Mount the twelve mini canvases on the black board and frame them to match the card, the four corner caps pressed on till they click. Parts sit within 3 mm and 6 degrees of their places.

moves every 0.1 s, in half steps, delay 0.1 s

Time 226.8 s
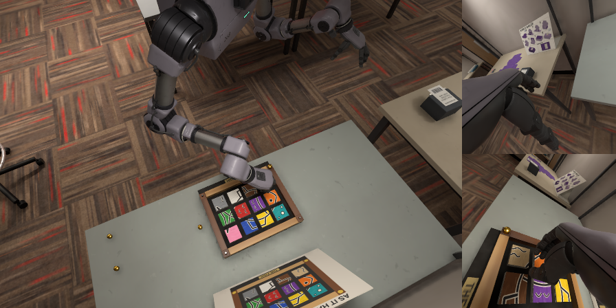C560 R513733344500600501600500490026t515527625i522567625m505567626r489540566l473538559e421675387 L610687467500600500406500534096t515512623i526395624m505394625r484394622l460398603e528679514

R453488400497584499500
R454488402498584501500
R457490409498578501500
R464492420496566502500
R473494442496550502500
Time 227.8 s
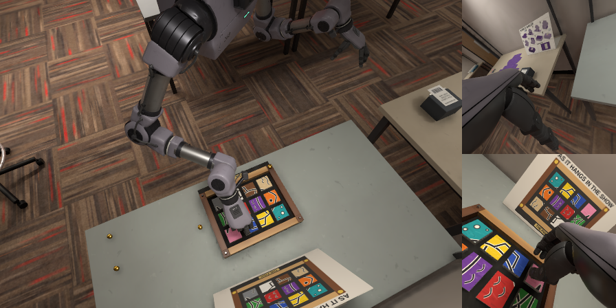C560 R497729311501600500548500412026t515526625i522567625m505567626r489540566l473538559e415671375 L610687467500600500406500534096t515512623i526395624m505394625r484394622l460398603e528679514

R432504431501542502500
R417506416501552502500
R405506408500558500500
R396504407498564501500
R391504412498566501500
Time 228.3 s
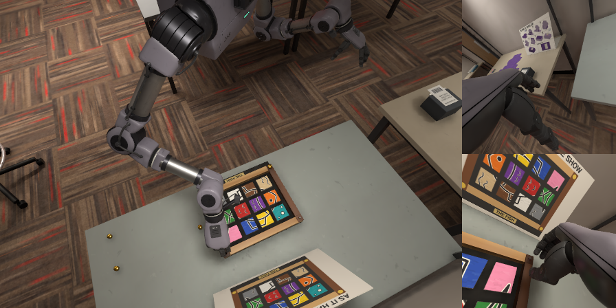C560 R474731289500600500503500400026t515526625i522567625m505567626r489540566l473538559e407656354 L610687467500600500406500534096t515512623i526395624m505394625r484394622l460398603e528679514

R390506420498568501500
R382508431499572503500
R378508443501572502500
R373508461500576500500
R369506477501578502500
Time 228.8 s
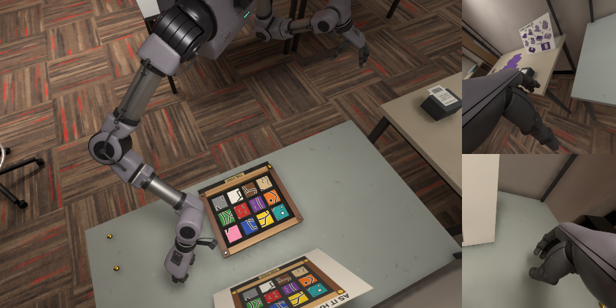C560 R443733270501600500441500419026t515526625i522567625m505567626r489540566l473538559e405645342 L610687467500600500406500534096t515512623i526395624m505394625r484394622l460398603e528679514

R366508500501578502500
R367508519501576502500
R369508538501576502500
R377506552501570502500
R376506566503570501500
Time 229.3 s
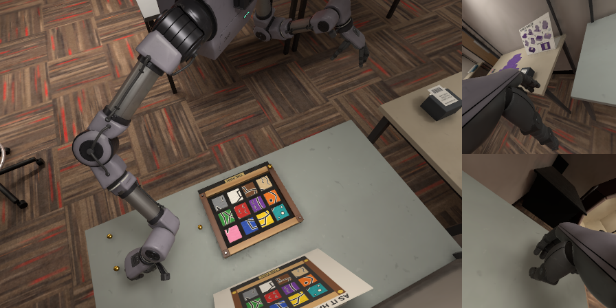C560 R410734272500600499404500472026t515526625i522567625m505567626r489540566l473538559e403635337 L610687467500600500406500534096t515512623i526395624m505394625r484394622l460398603e528679514

R381506572503568501500
R388506578502564499500
R387508587502562499500
R396516583503558501500
R412530574503550501500
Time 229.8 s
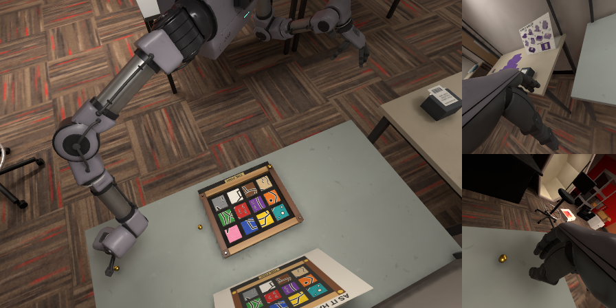C560 R375737294500600499408500540026t515526625i522567625m505567626r489540566l473538559e397624337 L610687467500600500406500534096t515512623i526395624m505394625r484394622l460398603e528679514

R443538555502534499500
R468534533502518499500
R487522514500508500500
hold
hold
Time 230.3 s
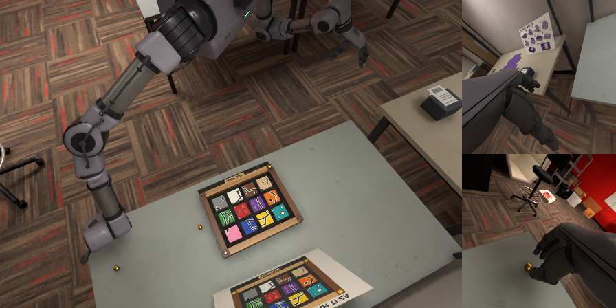C560 R363744304500600500420500559026t515526625i522567625m505567626r489540566l473538559e397634344 L610687467500600500406500534096t515512623i526395624m505394625r484394622l460398603e528679514

hold
hold
R500506500
R503512501
R503520503
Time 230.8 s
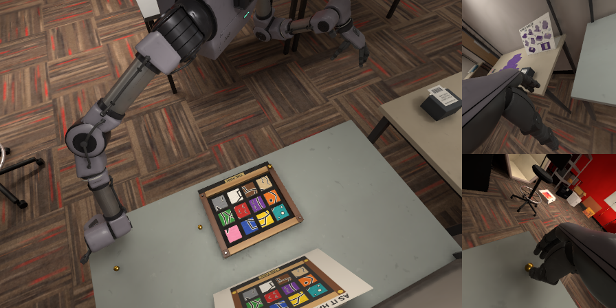C560 R363745304500600500419500559026t515526625i522567625m505567626r489540566l473538559e397637344 L610687467500600500406500534096t515512623i526395624m505394625r484394622l460398603e528679514

R501526502
R501528502
R503526501501498502500t500503500i500498500m500497500
R502520499t500507500i499495500m500494500
R500514500500500500500i499495500m500494500
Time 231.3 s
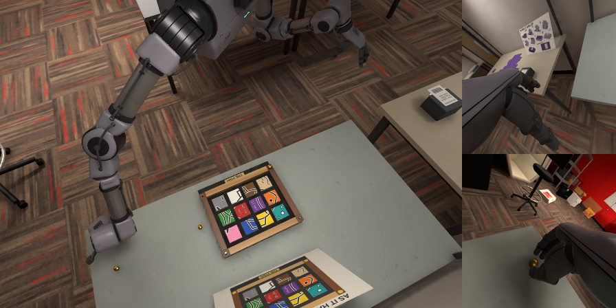C560 R364752305500600500419499559024t515528625i522566625m505566626r489540566l473538559e402645347 L610687467500600500406500534096t515512623i526395624m505394625r484394622l460398603e528679514

R498508501t500506500i499494500m500494500
Rt500506500i499494500m500494500
Rt501506500i499494500m500494500
Rt502503499i500498499m500498499
Rt502508497i500497498m500497497r500500499l500500499
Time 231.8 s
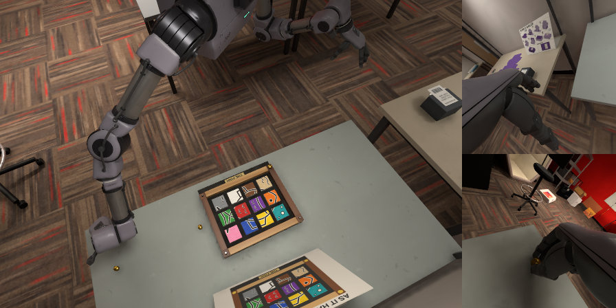C560 R364753304500600500419500559012t513532626i522560626m505558627r489540566l473538559e404648347 L610688467500600500406500534096t515512623i526395624m505394625r484394622l460398603e528679514

Rt502509497i500497498m500497498r500500497l500500497
Ri500496499
Ri500495499r500500497
Rr500500497l500500498
hold
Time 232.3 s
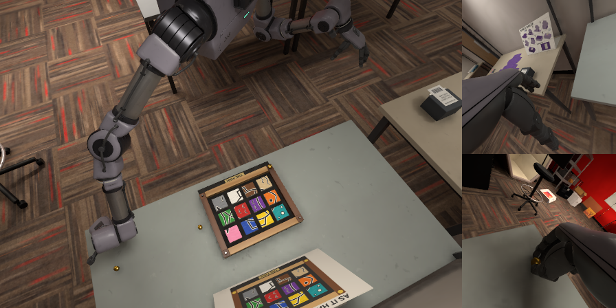C560 R364753304500600500419500559011t514533625i522560626m505558626r489540562l473538556e404648347 L610687467500600500406500534096t515512623i526395624m505394625r484394622l460398603e528679514

R501500502
R501494502r500501498l500501498
R500482500
R509458492500498500500
R523440484500494500500
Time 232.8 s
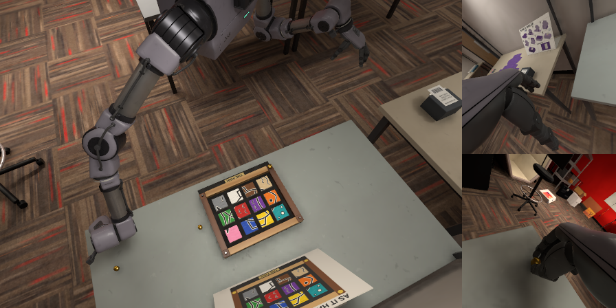C560 R364750304500600500419500559011t514533625i522560626m505558626r488541559l473539554e402645347 L610687467500600500406500534096t515512623i526395624m505394625r484394622l460398603e528679514

R550438470500486500500
R582448459502478499500
R605470451502474499500
R618488446502470499500
R624498450502466499500
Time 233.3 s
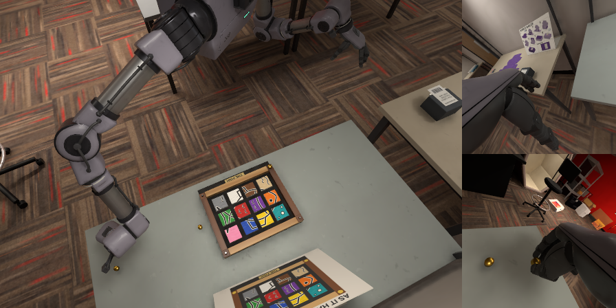C560 R387737292499600500408499540011t514533625i522560626m505558626r488541559l473539553e400627335 L610687467500600500406500534096t515512623i526395624m505394625r484394622l460398603e528679514

R625502458501464497500
R628502470499462498500
R629502487498460501500
R632502514500454500500t500508498
R623502544499452498500
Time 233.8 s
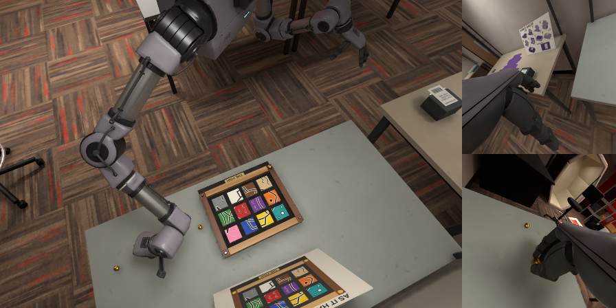C560 R419737286499600501400499508011t514533625i522560626m505558626r488541559l473539553e405641339 L610687467500600500406500534096t515512623i526395624m505394625r484394622l460398603e528679514

R605502573499454498500
R590504594500456500500
R575504610500460500500
R560504616499464498500
R548502619499466498500
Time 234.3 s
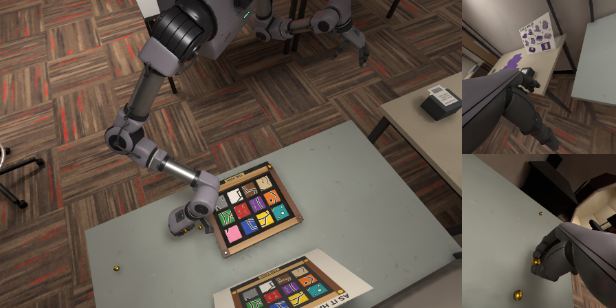C560 R446737311499600500407499464011t513533625i522560626m505558626r488541559l473539553e408663367 L610687467500600500406500534096t515512623i526395624m505394625r484394622l460398603e528679514

R541502622500468500500
R536504615500474500500
R531504604500476500500
R522508578502482499500
R510514550502488499500
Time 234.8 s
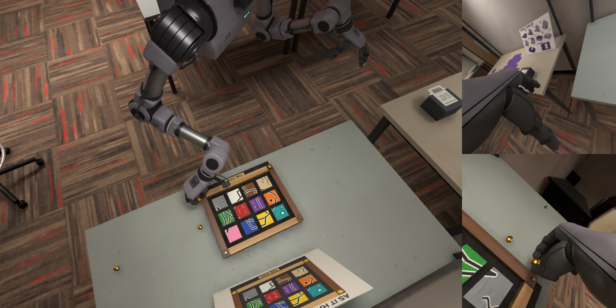C560 R455737338499600500417499444011t513533625i522560626m505558626r488541559l473539553e413671399 L610687467500600500406500534096t515512623i526395624m505394625r484394622l460398603e528679514

R505516522
R502516510
R501510502
hold
hold
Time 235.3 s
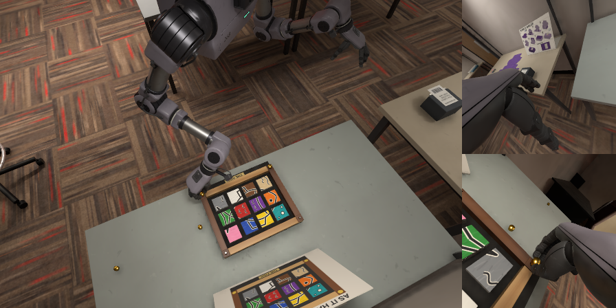C560 R457741343499600500419500441011t513533625i522560626m505558626r488541559l473539553e417671408 L610687467500600500406500534096t515512623i526395624m505394625r484394622l460398603e528679514

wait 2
R498502501499498498500
R498506501
R498508501
R502510499
R502510499
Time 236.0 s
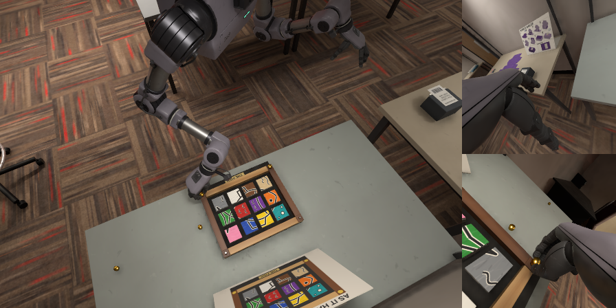C560 R456742343500600500420500440011t513533625i522560626m505558626r488541559l473539553e416671408 L610687467500600500406500534096t515512623i526395624m505394625r484394622l460398603e528679514

R500508500
R498506501
hold
hold
Rt501506499i500497499
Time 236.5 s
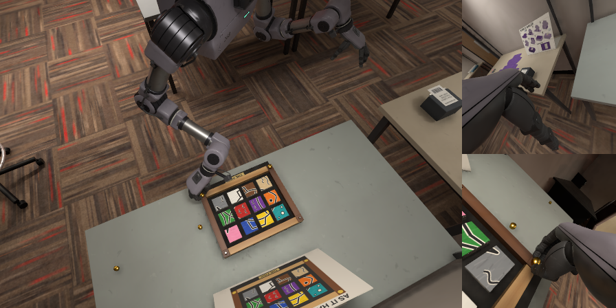C560 R456744343500600500420500440011t513533625i522560626m505558626r488541559l473539553e417671408 L610687467500600500406500534096t515512623i526395624m505394625r484394622l460398603e528679514

Rt500502500i500499500m500499500
Rt500499500i500501500m500501500
hold
Ri500501500m500501500
Rt500499500i500501500m500501500
Rt500497500i500503500m500503500
Rt501495500i500505500m500506500r500499502l500500502
Rt501497500i500503500r500499504l500499504
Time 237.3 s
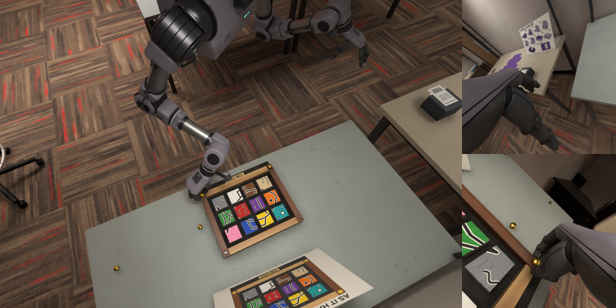C560 R456744343500600500420500440017t513530625i522563626m505561626r488541559l473539553e417671408 L610687467500600500406500534096t515512623i526395624m505394625r484394622l460398603e528679514

Rt501499500m500503500r500499505l500499505
Rt501501499m500500499r500500505
Rl500500502
Rl500500501
hold
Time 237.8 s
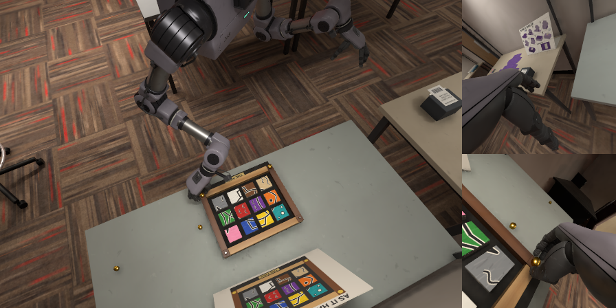C560 R456744343500600500420500440021t515529624i522565626m505565625r489540566l473538559e417671408 L610687467500600500406500534096t515512623i526395624m505394625r484394622l460398603e528679514

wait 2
R500498500
R500486500
R500476500
R498482501
R500494500
hold
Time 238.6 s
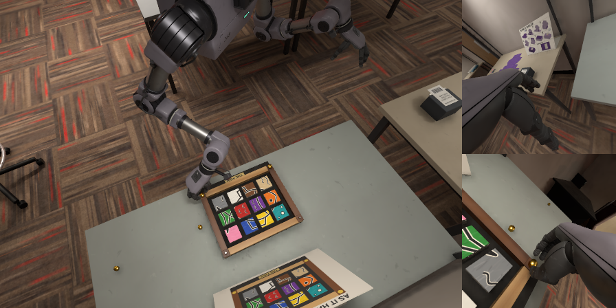C560 R456740343500600500420500440021t515529624i522565626m505565625r489540566l473538559e416670409 L610687467500600500406500534096t515512623i526395624m505394625r484394622l460398603e528679514

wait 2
Ri500497499m500499500
Rt500504500i499493499m500496500
hold
Ri500496500m500496500
Rt500503500i500496500m500495500
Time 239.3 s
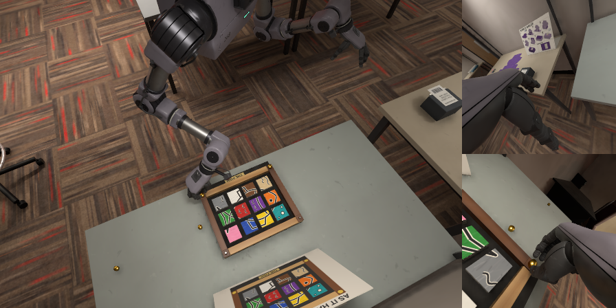C560 R456740343500600500420500440013t515532624i522559625m505561625r489540566l473538559e416670408 L610687467500600500406500534096t515512623i526395624m505394625r484394622l460398603e528679514

Rt500503500
Rt500503500i500496500m500495500
Rt500504500i500496500m500495500
Ri500496500m500495500
Rt500504500i500496500m500495500
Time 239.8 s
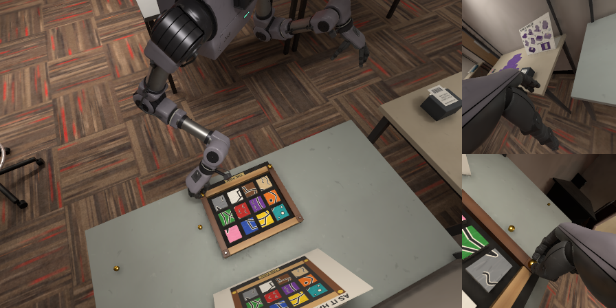C560 R456740343500600500420500440003t515536624i521554625m505554625r489540566l473538559e416670408 L610687467500600500406500534096t515512623i526395624m505394625r484394622l460398603e528679514

Rt500504500m500497500
Rt500504500
R500502500t500504500
Rt501502499i500498499m500498499
Rt502512495i499492497m500494497r500500498l500500499
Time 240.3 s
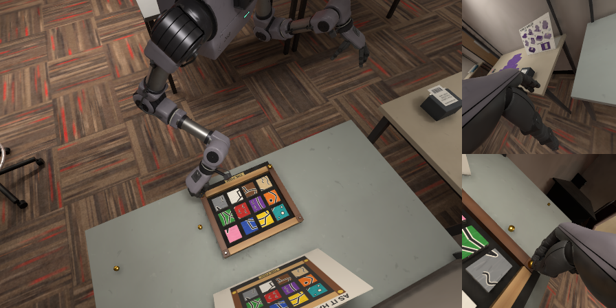C560 R456740343500600500420500440000t515540624i521552625m505550625r489540566l473538559e416670408 L610687467500600500406500534096t515512623i526395624m505394625r484394622l460398603e528679514

Rt503523490i499487495m500489494r500500497l500500497
R500502500t504530485i499483493m500486492
R500506500t504525488i499485493m500488493r500500497
R500510500t503519492i499488495m500491496r500500497l500500498
R501510502t502513495i499491496m500495497l500500498
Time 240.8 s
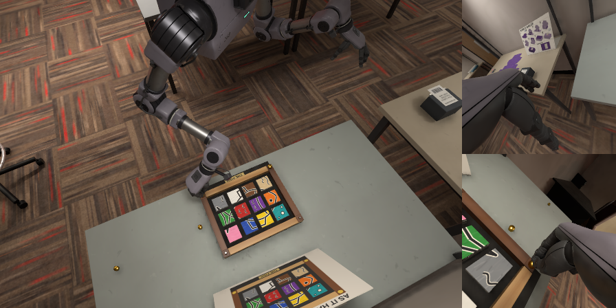C560 R456741342500600500420500440000t515544623i521551625m505547624r489540562l473538556e416671408 L610687467500600500406500534096t515512623i526395624m505394625r484394622l460398603e528679514

R499512503t502508497i499494497m500497498r500501498l500501498
Rt501504499i500496499m500499500
Rr500500501l500501501
Rm500499500
Rr500500502l500500502
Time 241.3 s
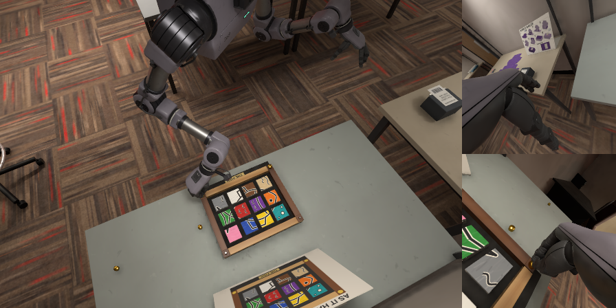C560 R456741342500600500420500440000t515542624i521551626m505546624r488541560l473539554e416671408 L610688467500600500406500534096t515512623i526395624m505394625r484394622l460398603e528679514

hold
R501506502t501501499i500500499m500504500r500500502l500499502
R501504502t500494500i500502498m500511501r500499503l500499502
Rt500489500i501509499m500512501r500499504l500499503
R501506502t500489501i501511500m500513502
R500508500t500491501i501511501m500512502
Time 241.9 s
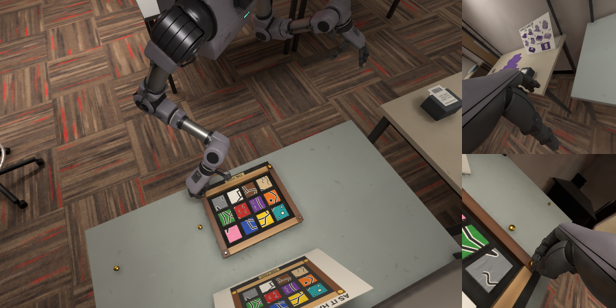C560 R456741343500600500420500440005t515536624i521556624m505556624r489540565l473537558e416671408 L610688467500600500406500534096t515512623i526395624m505394625r484394622l460398603e528679514

R500510500t500501500i500499500m500501501
R500510500t500506500m500496500
R500510500t500506500
Rt500501500i500501500m500494500
Rt501504499i500499500m500499500
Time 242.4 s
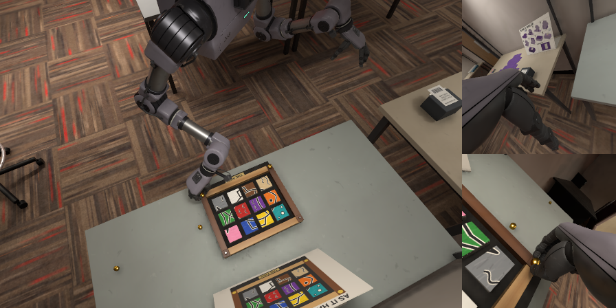C560 R456744343500600500420500440012t515532625i522560625m505559626r489540566l473537559e417671408 L610687467500600500406500534096t515512623i526395624m505394625r484394622l460398603e528679514

Rm500500499r500500498l500500499
Rl500501498
R500496500i500498499r500500497
R500490500
R500484500
R500480500
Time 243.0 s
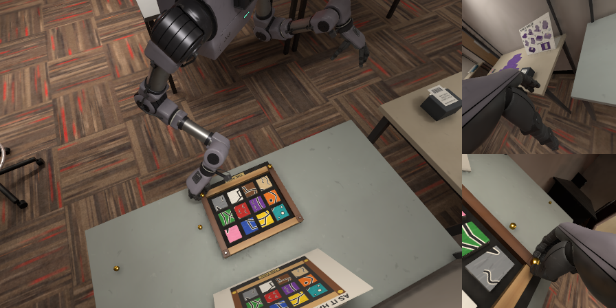C560 R456743343500600500420500440013t515532625i522561625m505559625r489540563l473538557e417671408 L610687467500600500406500534096t515512623i526395624m505394625r484394622l460398603e528679514

R500482500m500499500r500501500l500500499
R500488500
R500494500t499500501i500501501r500500504l500499502
Rt499503500i500497500m500496500l500499503
Rt500504500i500497500
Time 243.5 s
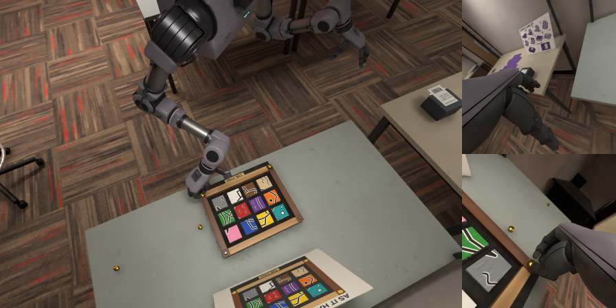C560 R456739343500600500420500440008t515536624i522559625m505558625r489540565l473538558e416670409 L610687467500600500406500534096t515512623i526395624m505394625r484394622l460398603e528679514

Rt500505500i500495500m500496500
R499500498t500497500i500502500m500503500
R496496495t500492500i501506500m500508500
R490492487t500488500i501510500m500511500
R479490466500502500500t500490500i501510500m500510500
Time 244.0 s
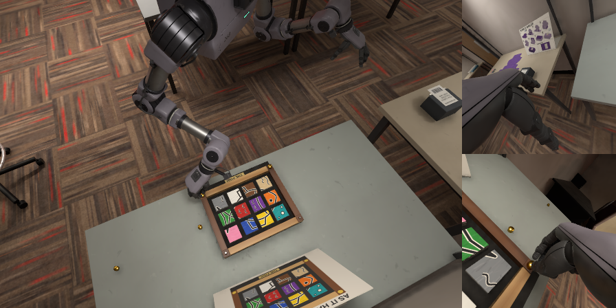C560 R456738342500600500420500440010t515535624i522559625m505560625r489540566l473537560e414670407 L610687467500600500406500534096t515512623i526395624m505394625r484394622l460398603e528679514

R465492443500506500500
R447496420500506500500t500497500
R435498408500506500500
R429498404500506500500
R424498402501508502500
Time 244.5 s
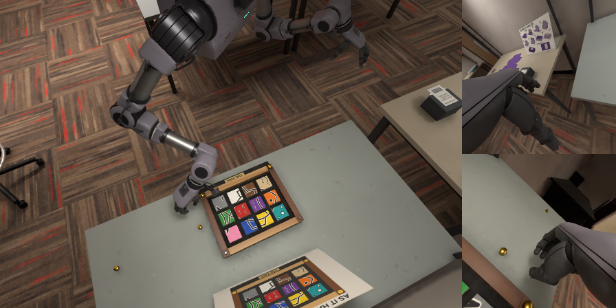C560 R443737323501600500417500444026t515527624i522568625m505568625r489540566l473537560e398657376 L610687467500600500406500534096t515512623i526395624m505394625r484394622l460398603e528679514

R419498406501508502500
R414498410500508500500
R403498411500508500500
R396498414500508500500
R391498422500508500500
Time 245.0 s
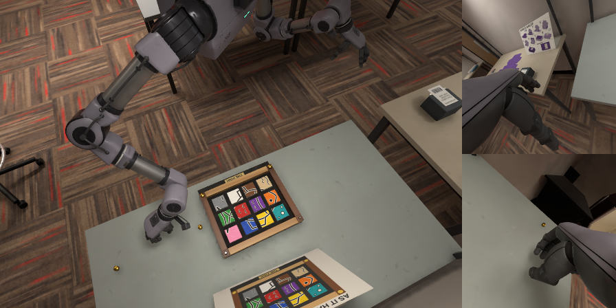C560 R421737300500600500413500450026t515527624i522568625m505568625r489540566l473537560e393635349 L610687467500600500406500534096t515512623i526395624m505394625r484394622l460398603e528679514

R383498428500508500500
R381500435498506501500
R384502441499506503500
R401518455501506502500
R422532466498506501500
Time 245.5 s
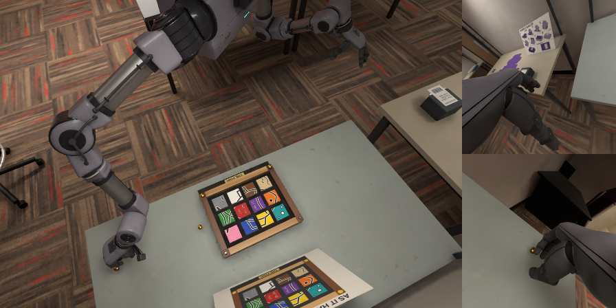C560 R389737280500600500410500457026t515527624i522568625m505568625r489540566l473537560e395624340 L610687467500600500406500534096t515512623i526395624m505394625r484394622l460398603e528679514

R452536484
R478528494
R493516499501500502500
hold
hold
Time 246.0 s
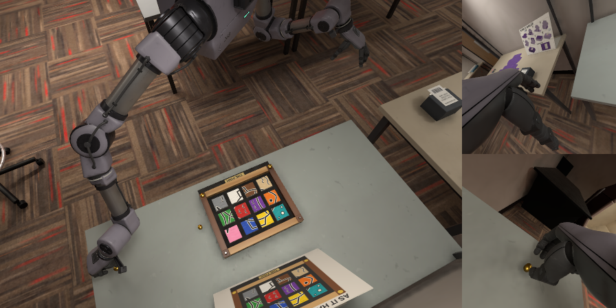C560 R377744275500600500409500459026t515527624i522568625m505568625r489540566l473537560e398639345 L610687467500600500406500534096t515512623i526395624m505394625r484394622l460398603e528679514

hold
hold
R501506502
R501512502
R503520501
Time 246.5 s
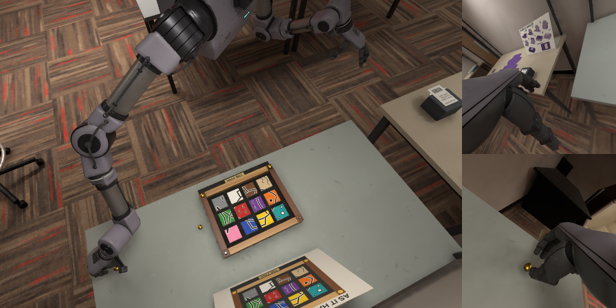C560 R377744275500600500409500459026t515527624i522568625m505568625r489540566l473537560e398640346 L610687467500600500406500534096t515512623i526395624m505394625r484394622l460398603e528679514

R502526499500502500500
R501530502
R501528502t500503500m500499500
R500522500t500506500i500496500m500496500
R502514499
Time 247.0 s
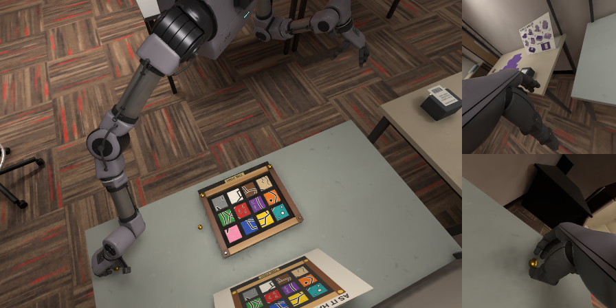C560 R377751275500600500408500460026t515527624i522568625m505568625r489540566l473537560e404649348 L610687467500600500406500534096t515512623i526395624m505394625r484394622l460398603e528679514

R500506500t500505500m500496500
Rt500505500i500496500m500496500
R501504502m500496500
Rt501506499i500496500m500496500
R499504503t501507499i500496500m500495500
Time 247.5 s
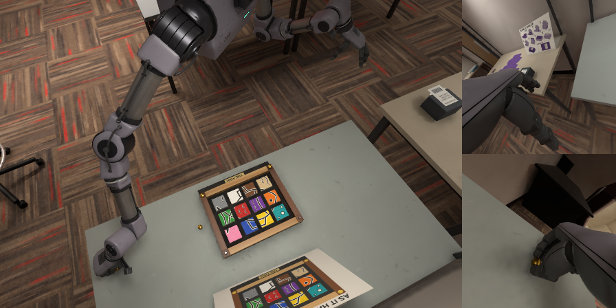C560 R378753275500600500408500460015t514532625i522562625m505561625r489540566l473537560e406651348 L610687467500600500406500534096t515512623i526395624m505394625r484394622l460398603e528679514

Rt501502499i500496500m500501500
Rt501505499i500500499m500499500r500500499
Rt501508497i500499499m500498498r500500497l500500498
Rt501509498m500497499
Rr500500497l500500497
